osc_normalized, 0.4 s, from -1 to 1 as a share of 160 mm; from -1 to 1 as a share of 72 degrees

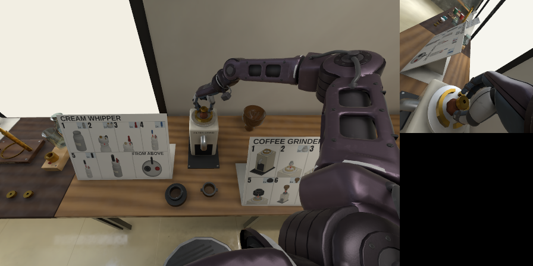R 561 -225 263, 0 -1 -100, 66 75 -1, 33, tips 13 16 105, 20 62 106, 5 62 105, -9 34 52, -18 33 48. Base. Head -22 51. Camera 121 -32 705, 58 -23 -78, -37 -93 0

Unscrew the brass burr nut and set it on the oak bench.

[-0.003, 0.007, -0.002, 0.001, 0.003, -0.378, 0.19, 0.000, 0.000, 0.000, 0.000, 0.000, 0.000, 0.006, -0.003, 0.000, 0.001, 0.002, 0.016, 0.000, 0.001, 0.006, 0.000, 0.000, 0.000, 0.000, 0.000]
